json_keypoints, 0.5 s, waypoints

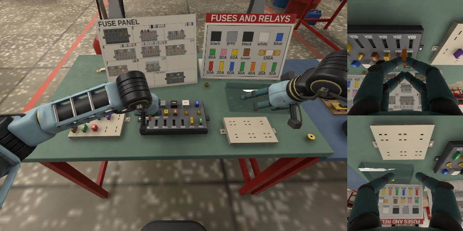R 474 -296 170, 50 1 -87, -2 100 0, 41, tips 18 -29 131, 19 29 131, -19 66 131, -19 -66 131. L 497 88 109, 49 0 -87, -1 100 0, 2, tips 18 7 130, 19 -11 131, -19 -5 130, -19 4 130. Base. Head 0 52. Camera 129 -1 540, 62 0 -78, 0 -100 0
{"right": {"points": [414.1, -296.4, 273.7, 474.6, -326.2, 169.8, 473.6, -265.0, 169.7], "thumb": [18.1, -28.8, 130.9], "index": [18.6, 28.6, 130.9], "middle": [-18.6, 66.1, 131.3], "ring": [-18.6, -66.3, 131.3]}, "left": {"points": [438.5, 87.3, 213.6, 497.0, 98.7, 108.9, 497.4, 76.9, 108.9], "thumb": [18.3, 6.9, 130.2], "index": [18.6, -11.1, 131.3], "middle": [-18.6, -4.8, 130.2], "ring": [-18.6, 4.4, 129.9]}, "base": [0.0, 0.0, 0.000], "head": [-0.001, 0.899]}

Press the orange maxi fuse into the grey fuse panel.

{"right": {"points": [414.0, -296.8, 273.7, 474.8, -326.0, 169.8, 473.4, -264.9, 169.9], "thumb": [18.2, -29.6, 130.9], "index": [18.6, 28.4, 130.7], "middle": [-18.6, 66.3, 131.4], "ring": [-18.6, -65.0, 131.5]}, "left": {"points": [445.6, -32.3, 203.1, 505.0, -20.3, 99.0, 505.3, -40.2, 98.8], "thumb": [18.3, -19.1, 113.2], "index": [18.6, 30.9, 98.3], "middle": [-18.6, 31.8, 99.0], "ring": [-18.6, -30.9, 99.3]}, "base": [0.2, 0.2, 0.000]}
